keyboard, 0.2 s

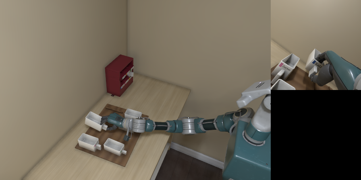R -157 929 796, -61 76 23, -71 -65 27, 28, tips 15 22 124, 23 65 125, 6 65 125, -10 42 56, -22 42 51. Base. Camera 1050, 2 63 78, 100 -2 0

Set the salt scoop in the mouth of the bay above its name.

> r2 x15
